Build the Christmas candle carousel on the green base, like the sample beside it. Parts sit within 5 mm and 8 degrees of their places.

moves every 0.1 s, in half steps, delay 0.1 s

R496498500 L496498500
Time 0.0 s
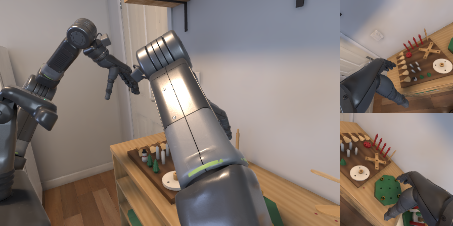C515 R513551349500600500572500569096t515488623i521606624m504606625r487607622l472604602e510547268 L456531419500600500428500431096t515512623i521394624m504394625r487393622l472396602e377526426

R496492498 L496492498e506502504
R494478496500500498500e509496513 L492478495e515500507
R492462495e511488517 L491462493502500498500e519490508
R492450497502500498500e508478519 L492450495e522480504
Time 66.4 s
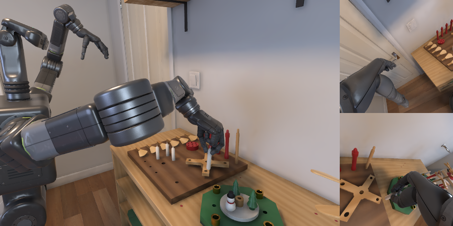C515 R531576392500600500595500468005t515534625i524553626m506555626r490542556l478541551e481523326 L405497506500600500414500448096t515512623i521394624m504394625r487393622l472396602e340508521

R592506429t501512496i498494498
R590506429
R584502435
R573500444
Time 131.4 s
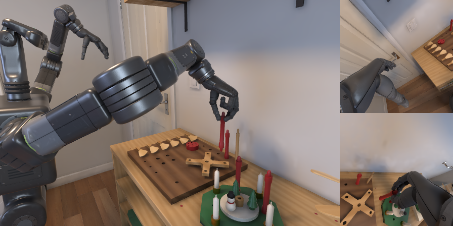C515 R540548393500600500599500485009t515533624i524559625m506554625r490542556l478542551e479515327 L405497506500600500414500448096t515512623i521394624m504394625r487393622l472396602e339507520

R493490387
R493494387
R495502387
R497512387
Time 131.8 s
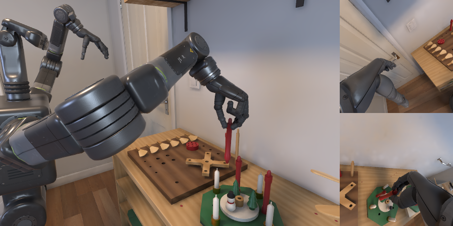C515 R538548370500600500599500485009t515533624i524559625m506554625r490542556l478542551e472523310 L405497506500600500414500448096t515512623i521394624m504394625r487393622l472396602e339507520

R499522390e462546431
R501538396
R500552408
R500566432
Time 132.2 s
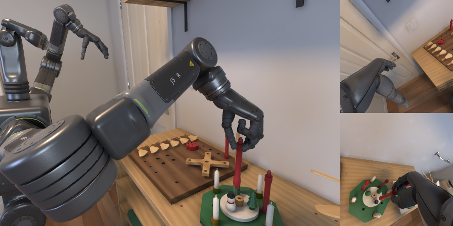C515 R538555348500600500599500485009t515533624i524559625m506554625r490542556l478542551e464534296 L405497506500600500414500448096t515512623i521394624m504394625r487393622l472396602e339507520

R500568456
R500554480
R501536494498500500500
R500516502
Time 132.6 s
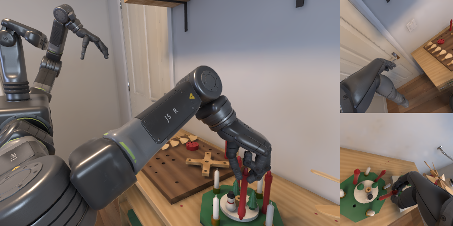C515 R538566342500600500599500485009t515533624i524559625m506554625r490542556l478542551e461541292 L405497506500600500414500448096t515512623i521394624m504394625r487393622l472396602e339507520

hold
hold
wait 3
R500498504
hold
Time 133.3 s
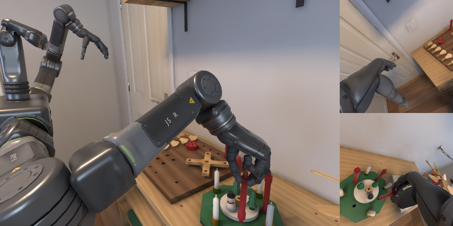C515 R538568342500600499599500485009t515533624i524559625m506554625r490542556l478542551e460542291 L405497506500600500414500448096t515512623i521394624m504394625r487393622l472396602e339507520

hold
R500498502
Rt501511496i498492497m500498499r500501499
Rr500499501
Ri499494498
Rt501511497
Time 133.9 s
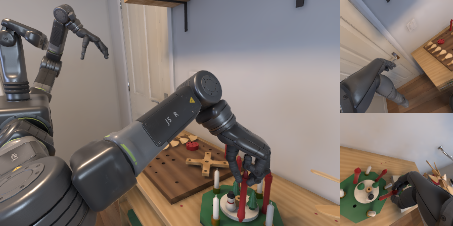C515 R538568342500600499599500485009t515533624i524560625m507554625r490542556l478542551e461541292 L405497506500600500414500448096t515512623i521394624m504394625r487393622l472396602e339507520

Rr500499500
Rr500499500
hold
hold
hold
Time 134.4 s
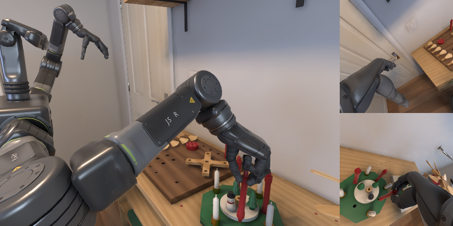C515 R538568342500600499599500485009t515534624i524560625m507554625r490540557l478542551e461541292 L405497506500600500414500448096t515512623i521394624m504394625r487393622l472396602e339507520

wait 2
R498504500500500498500
R496510500501500494500
R494512499499500494500
R496512500499498494500
R498512502
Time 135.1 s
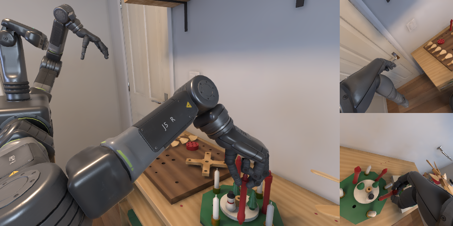C515 R538570342503600499599497485009t515534624i524560625m507554625r490540557l478542551e459544290 L405497506500600500414500448096t515512623i521394624m504394625r487393622l472396602e339507520

R498514502
R500514502
R500514500
hold
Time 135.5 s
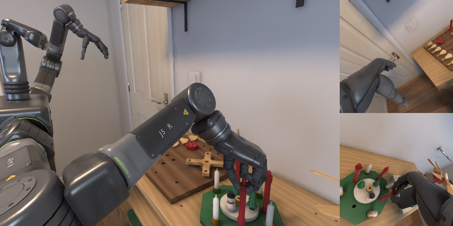C515 R538573342504600499599496486009t515534624i524560625m507554625r490540557l478542551e458544290 L405497506500600500414500448096t515512623i521394624m504394625r487393622l472396602e339507520

hold
R500498502
hold
R500500502t501508498i499495498m500498499r500499501
R500508500t500503500i500498500m500499500r500499500
R500514500t500499500i500501500m500501500r500501500
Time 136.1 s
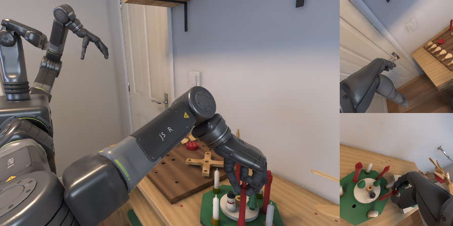C515 R538574342504600499599496486009t515533624i525560625m507555625r490540557l478542551e458545289 L405497506500600500414500448096t515512623i521394624m504394625r487393622l472396602e339507520

R500512500t500499500i500501500r500501500
Rt500498500i500502500m500502500
Rt500498500i500502500m500503500
R500496502t500495500i500505500m500508500r500500501l500499501
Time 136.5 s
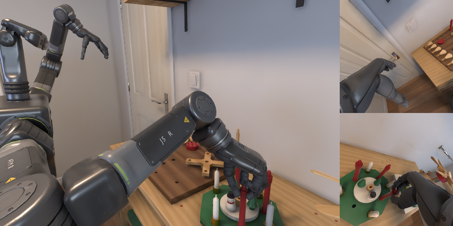C515 R538576342504600499599496486013t515531624i525562626m507556626r490540557l478542551e458545289 L405497506500600500414500448096t515512623i521394624m504394625r487393622l472396602e339507520

R500488502t500489500i499510500m500515500r500500504l500499504
R500474502t500489500i499510500m500515500l500499503
R500456502t500493500r499501505l501499506
R500442504r500500504
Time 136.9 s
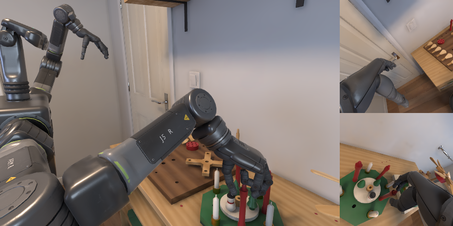C515 R538574342504600499599496486033t515522625i524571626m507570626r490540561l478540554e458545289 L405497506500600500414500448096t515512623i521394624m504394625r487393622l472396602e339507520

R502440518r500500504
R507450537e524460526
R512462567l500499501e535448539
R515474590r500500501e544444554
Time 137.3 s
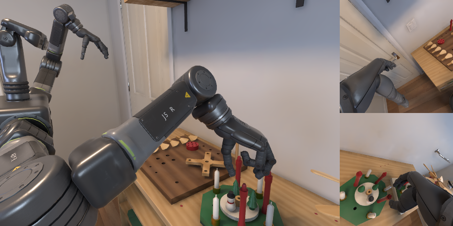C515 R539562346504600499599496486039t515519624i524574626m507574625r490540565l479540559e464537295 L405497506500600500414500448096t515512623i521394624m504394625r487393622l472396602e339507520

R513486607500500502500e547440566
R513492611e546448572
R511494611e544452578
R509498611502500502500
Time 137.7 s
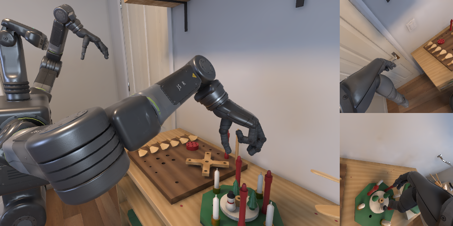C515 R542560368503600499599497486039t515519624i524574626m507574625r490540566l479539559e473526309 L405497506500600500414500448096t515512623i521394624m504394625r487393622l472396602e339507520

R509500611
R507502611
R509500609500500500500
R509500609502500502500e526478599
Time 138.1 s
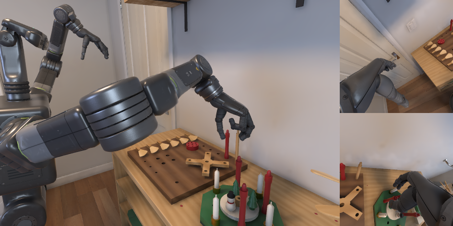C515 R544560388502600499599498486039t515519624i524574626m507574625r490540566l479539559e479521323 L405497506500600500414500448096t515512623i521394624m504394625r487393622l472396602e339507520

R511500609e522484602
R515502606e517490606
R519506606500500500500e511498609
R524508600
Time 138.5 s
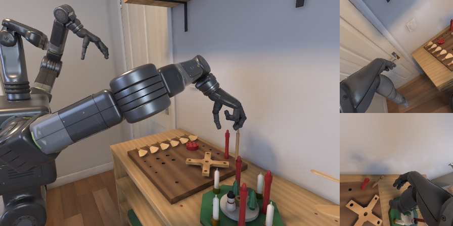C515 R547561414500600500599500486039t515519624i524574626m507574625r490540566l479539559e485517350 L405497506500600500414500448096t515512623i521394624m504394625r487393622l472396602e339507520

R525518586502500500500
R524526568502500500500
R517528538
R507522513
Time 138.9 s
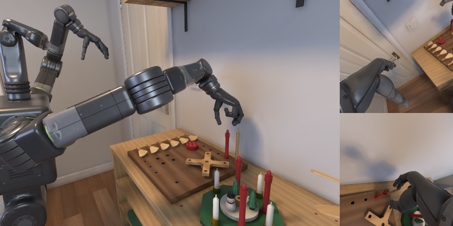C515 R552565430499600500599501485039t515519624i524574626m507574625r490540566l479539559e485521365 L405498507500600500414500448096t515512623i521394624m504394625r487393622l472396602e339507520

R502512498
R500502496
hold
hold
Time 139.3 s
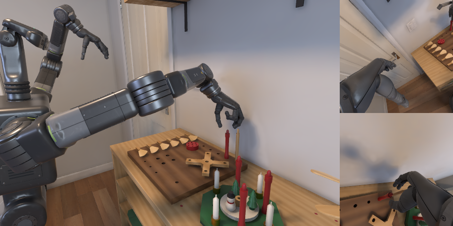C515 R553568432500600500599500485039t515519624i524574626m507574625r490540566l479539559e486523368 L405497506500600500414500448096t515512623i521394624m504394625r487393622l472396602e339507520

hold
hold
R498498496
R497498494
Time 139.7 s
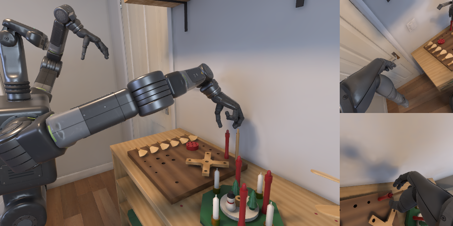C515 R553568432500600500599500486039t515519624i524574626m507574625r490540566l479539559e486523368 L405497507500600500414500448096t515512623i521394624m504394625r487393622l472396602e339507520

hold
hold
hold
R500506498t500503500i500496500m500497500
R502516498t500506500i500494500m500495500
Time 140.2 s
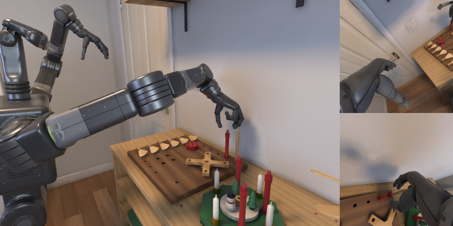C515 R553568431500600500599500485039t515519624i524574626m507574625r490540566l479539559e486523367 L405497507500600500414500448096t515512623i521394624m504394625r487393622l472396602e339507520

R502530496i500494500m500495500
R500540496t500505500i500494500m500495500
R500536498t500505500i500494500m500495500e504512500
R500524498i500493500m500494500e502502504
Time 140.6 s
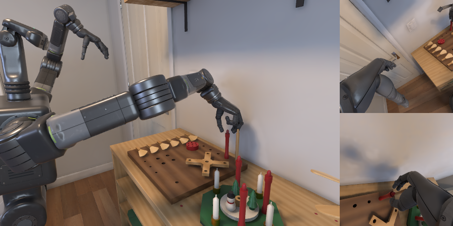C515 R553574431500600500599500485027t515525624i524567626m507568625r490540566l479539559e487525367 L405497507500600500414500448096t515512623i521394624m504394625r487393622l472396602e339507520

R498508498500500500500t500505500i500493500m500494500e502502504
Rt500505500i500493500m500494500
Rt500505500i500493500m500494500
Rt500503500i500493500m500494500
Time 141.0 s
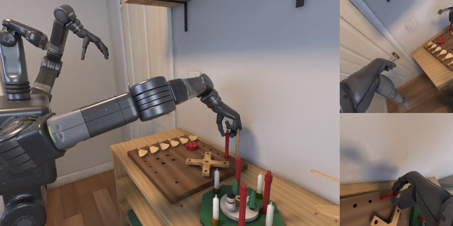C515 R553578431500600500599500485013t515531625i524558626m507560626r490540566l479539559e487526367 L405498507500600500414500448096t515512623i521394624m504394625r487393622l472396602e339507520

Rt500504499i499497499m500498499
Rt501509497i499497498m499497498r500500498l500501499
R498496498t501514495i498496497m499496496r500500497l501500497
R498488498
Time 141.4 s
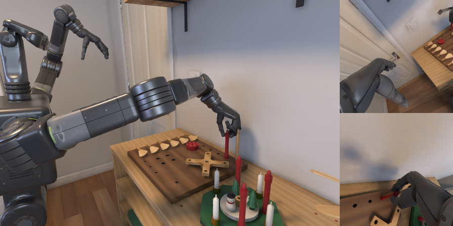C515 R554577431500600500599500485011t515531625i524556626m507559626r490540566l479539559e487526367 L405497506500600500414500448096t515512623i521394624m504394625r487393622l472396602e339507520

R498474498t501511497r500500497l501501497
R498456498i499494498m500494498r500500497l501500497
R497444492r500500497l500500498
R489440467r500500497l500500498
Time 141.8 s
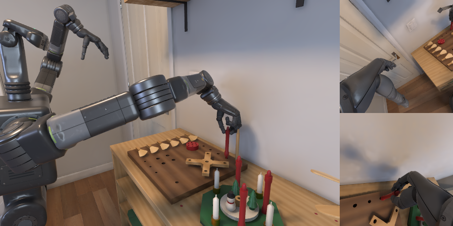C515 R553573431500600500599500486010t515533624i524556626m506560625r490540562l479540555e487524367 L405497507500600500414500448096t515512623i521394624m504394625r487393622l472396602e339507520

R479444442
R461456416r500501497l500501498e494466407
R446472405e489474391
R436488398e484486380
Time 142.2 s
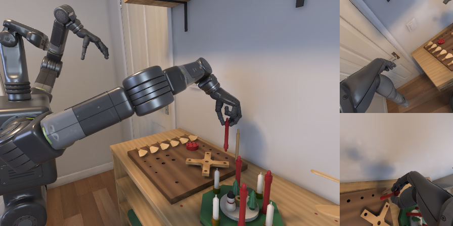C515 R549562422500600500599500485010t515533624i524556625m506559625r491540559l479540553e485519355 L405497507500600500414500448096t515512623i521394624m504394625r487393622l472396602e339507520

R432502400r499501499l500501499e481500386
R432512402e477512390
R434516402e473522393
R440520401r500501499l500501499e469532397
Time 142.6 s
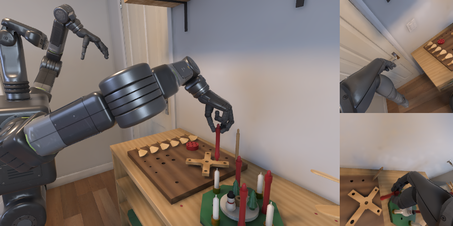C515 R535561401501600500599499485010t515533624i524556625m506559625r490541557l478541552e481518331 L405497506500600500414500448096t515512623i521394624m504394625r487393622l472396602e339507520

R446520397e462538398
R459520390e456548400
R475516390e453554410
R496510399e456550426
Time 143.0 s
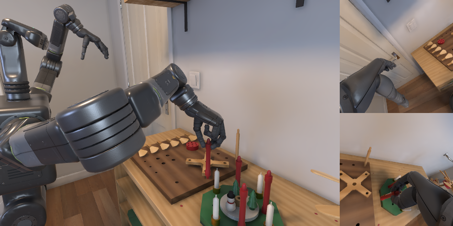C515 R524566380500600500599500485010t515533624i524556625m506559625r490542556l478542551e473526309 L405497506500600500414500448096t515512623i521394624m504394625r487393622l472396602e339507520

R513504421
R516502449
R512502475
R505502490
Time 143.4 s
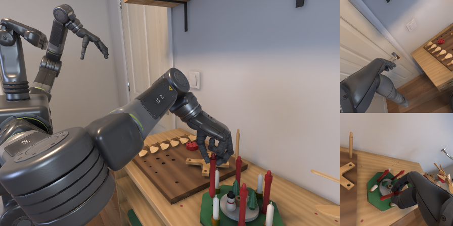C515 R525568363500600500599500486010t515533624i524556625m506559625r490542556l478542551e465535297 L405497506500600500414500448096t515512623i521394624m504394625r487393622l472396602e339507520

R502500498
hold
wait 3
R500498502
R500498504
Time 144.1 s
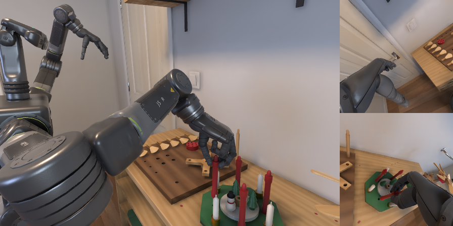C515 R526568362500600500599500485010t515533624i524556625m506559625r490542556l478542551e465535297 L405497506500600500414500448096t515512623i521394624m504394625r487393622l472396602e339507520

hold
hold
hold
Rr500499501
hold
hold
Rr500499500
hold
Rr500499500
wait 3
R500508504498500500500
R499518506496500498500
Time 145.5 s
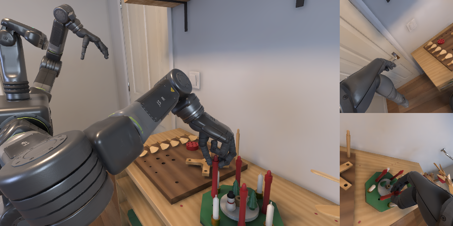C515 R526568362500600500599500485010t515533624i524556625m506559625r490540557l478542551e465535297 L405497506500600500414500448096t515512623i521394624m504394625r487393622l472396602e339507520

R498524506496500498500
R498522504
R500520500
R500516500
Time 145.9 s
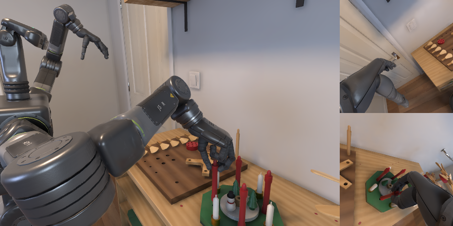C515 R526572363501600498599499485010t515533624i524556625m506559625r490540557l478542551e466536297 L405497506500600500414500448096t515512623i521394624m504394625r487393622l472396602e339507520

R500508500
hold
hold
hold
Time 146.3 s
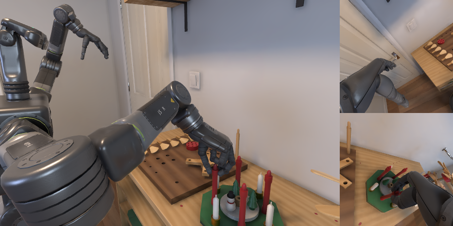C515 R526575363501600498599499485010t515533624i524556625m506559625r490540557l478542551e466536297 L405497506500600500414500448096t515512623i521394624m504394625r487393622l472396602e339507520

R500508500t501505499i499497499m500497499
R500516500t500501500i500499500m500499500
R500514500t500499500i500501500m500501500
Rt500499500i500502500m500502500
Rt500498500i500503500m500503500
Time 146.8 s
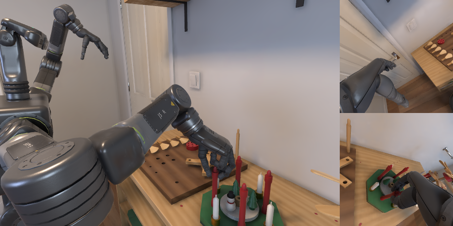C515 R526577363501600498599499485013t515531625i524556626m506561626r490540557l478542551e466537297 L405497506500600500414500448096t515512623i521394624m504394625r487393622l472396602e339507520

Rt500497500i500503500m500503500
Rt500492500i500512500m500508500r500500503l500499503
R498496500i500512500r500499504
R500486500t500496500m500506500r500500506l501498506
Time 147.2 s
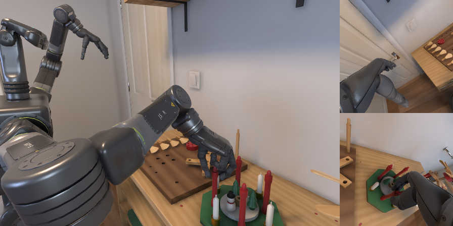C515 R526577363501600498599499485025t515526625i524564626m506567626r490540558l478541552e466537297 L405497506500600500414500448096t515512623i521394624m504394625r487393622l472396602e339507520

R500472502r500500505l500499503
R500450502l500500503
R501434506i499500500r500500502l500500502
R510432521500498500500r500500502
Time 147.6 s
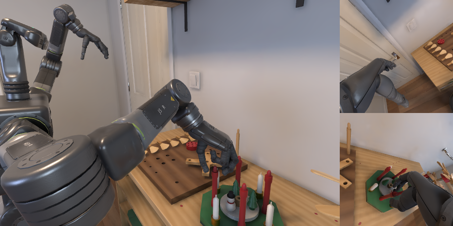C515 R526572363501600498599499485032t515523625i524570626m506571626r490540564l478540556e466536297 L405497506500600500414500448096t515512623i521394624m504394625r487393622l472396602e339507520

R523438542500494500500e521448540
R538454569500490500500l500500501e533442561
R551468591500484500500
R556488601500480502500l501499501
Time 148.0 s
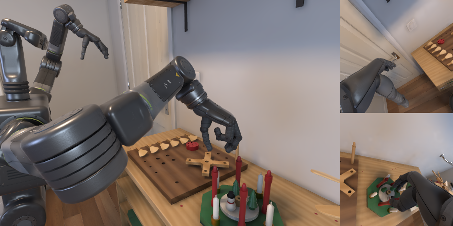C515 R532559373501600498600499490032t515523625i523570626m506571626r490540566l478540558e473525309 L405497506500600500414500448096t515512623i521394624m504394625r487393622l472396602e339507520

R560498603502476500500
R560508601502476500500e537480587
R560512601502476500500
R560514599502478500500
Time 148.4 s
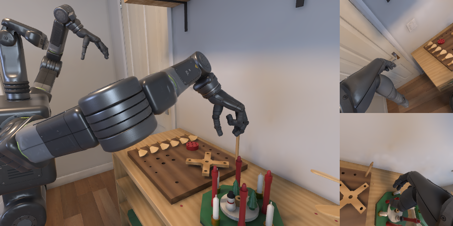C515 R543559392499600499600501505032t515523625i523570626m506571626r490540566l479539559e479521323 L405497506500600500414500448096t515512623i521394624m504394625r487393622l472396602e339507520

R558514597502482498500
R555514591502486498500
R545512582
R531510557e508506571
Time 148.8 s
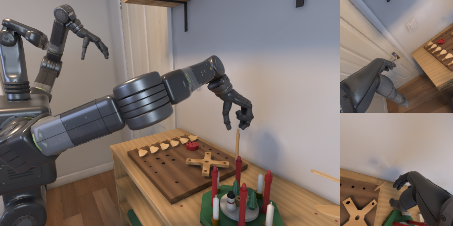C515 R556562414499600499598501519032t515523625i523570626m506571626r490540566l479539559e486522348 L405497506500600500414500448096t515512623i521394624m504394625r487393622l472396602e339507520

R519508534e502504544
R509502511500500498500e498500518
hold
hold
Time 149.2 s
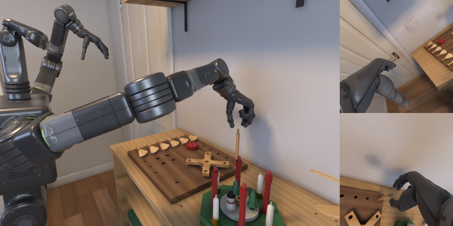C515 R560564421499600499598501519032t515523625i523570626m506571626r490540566l479539559e487522354 L405497507500600500414500448096t515512623i521394624m504394625r487393622l472396602e339507520

R498500498
hold
hold
R498498496
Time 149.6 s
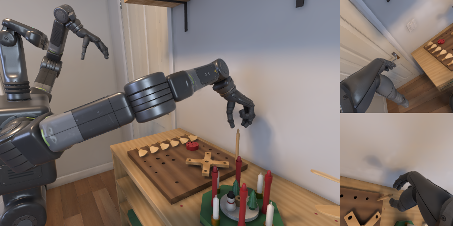C515 R560564421500600499598500519032t515523625i523570626m506571626r490540566l479539559e487522354 L405497506500600500414500448096t515512623i521394624m504394625r487393622l472396602e339507520

hold
hold
hold
R498510496
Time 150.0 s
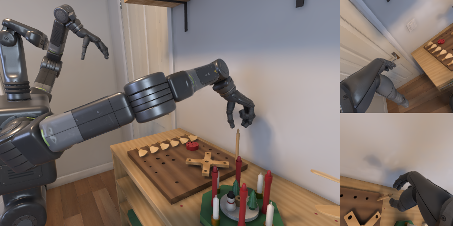C515 R560564421500600499598500519032t515523625i523570626m506571626r490540566l479539559e487522354 L405497506500600500414500448096t515512623i521394624m504394625r487393622l472396602e339507520

R498526496502498500500
R498554496
R498574498
R498586498
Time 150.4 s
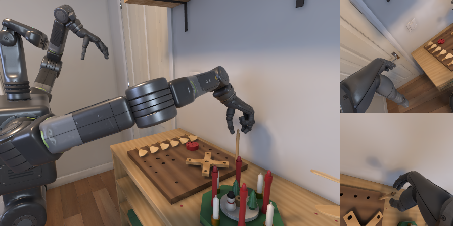C515 R560572420500600500598500520032t515523625i523570626m506571626r490540566l479539559e488525352 L405497506500600500414500448096t515512623i521394624m504394625r487393622l472396602e339507520

R498582498
R498564498e506524499
R498538498e502510500
R498516500
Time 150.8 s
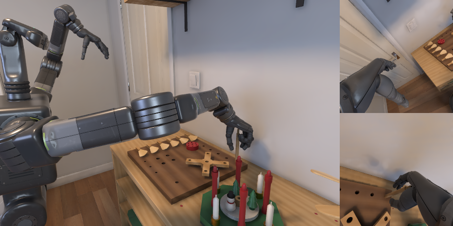C515 R560588420500600500598500520032t515523625i523570626m506571626r490540566l479539559e489532351 L405497506500600500414500448096t515512623i521394624m504394625r487393622l472396602e339507520

hold
hold
R498496498
hold
Rt500503500i500496500m500496500
